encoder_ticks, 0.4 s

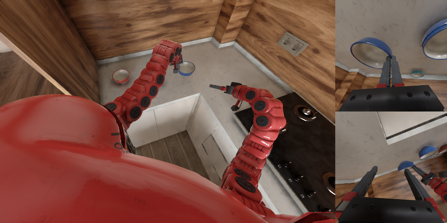R joints -1 13 14 26 63 -31 4, 700 -37 161, 54 60 -59, -49 79 37, 80. L joints 52 24 -31 8 -19 -28 31, 793 254 132, 51 3 -86, -43 87 -22, 3. Torso joints 733. Camera 146 30 683, 46 22 -86, 42 -91 0
2035,2194,2203,2342,2768,1697,2092,80,2637,2324,1694,2143,1827,1730,2405,3,733

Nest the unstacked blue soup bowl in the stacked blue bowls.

2036,2194,2203,2343,2768,1696,2094,80,2611,2251,1709,2258,1663,1651,2168,0,733
